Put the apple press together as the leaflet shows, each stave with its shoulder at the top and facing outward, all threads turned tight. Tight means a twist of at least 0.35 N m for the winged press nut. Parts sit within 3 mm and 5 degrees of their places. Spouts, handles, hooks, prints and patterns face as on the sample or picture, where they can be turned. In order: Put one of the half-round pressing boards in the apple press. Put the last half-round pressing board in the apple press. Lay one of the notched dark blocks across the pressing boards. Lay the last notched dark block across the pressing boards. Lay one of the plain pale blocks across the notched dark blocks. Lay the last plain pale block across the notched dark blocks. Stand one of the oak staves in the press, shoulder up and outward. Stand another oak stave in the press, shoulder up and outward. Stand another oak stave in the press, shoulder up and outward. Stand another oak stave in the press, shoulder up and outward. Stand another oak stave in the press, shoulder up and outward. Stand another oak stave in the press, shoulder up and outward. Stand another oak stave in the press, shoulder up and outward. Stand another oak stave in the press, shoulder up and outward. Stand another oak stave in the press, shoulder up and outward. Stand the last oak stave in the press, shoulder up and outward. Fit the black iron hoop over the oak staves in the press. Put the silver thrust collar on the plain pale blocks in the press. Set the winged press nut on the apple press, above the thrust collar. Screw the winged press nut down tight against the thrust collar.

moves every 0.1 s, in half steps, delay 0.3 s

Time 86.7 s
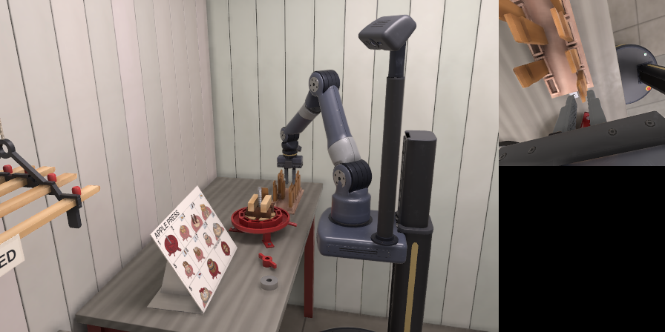C518 R542674704501600500596499473020e570554653

R499520497
R499510497
hold
hold
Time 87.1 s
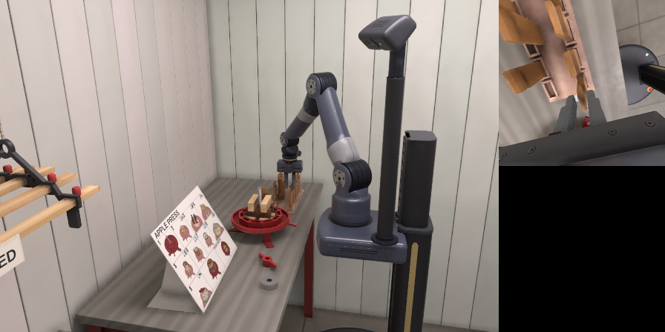C518 R542680704501600499596499474020e568556656

R501500498500500500480
hold
hold
hold
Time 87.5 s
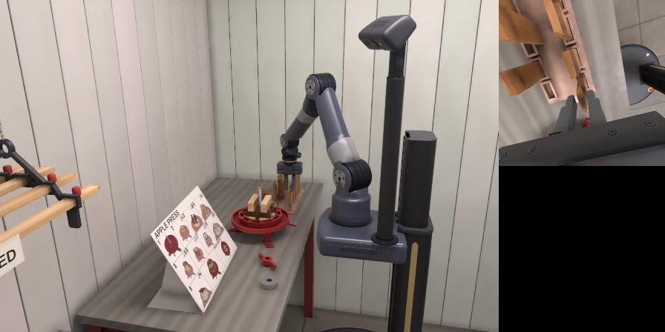C518 R542682704501600499596499473020e567557657

hold
hold
R501492498
R499482497
R491470495502492501500
